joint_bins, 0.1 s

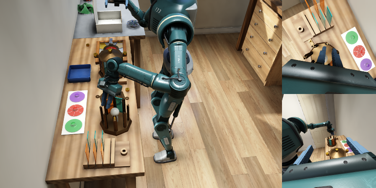R joints 19 32 13 124 -60 84 -39, 347 -160 388, 3 100 -7, 100 -3 8, 110. L joints 9 77 -10 119 -126 91 79, 404 460 173, 26 31 -91, 76 -64 0, 20. Torso joints 494. Base. Camera 286 1304 1033, -4 -73 -69, -100 6 0

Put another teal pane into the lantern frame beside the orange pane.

128 128 128 128 128 128 128 255 137 123 126 110 124 135 136 47 128 128 128 128
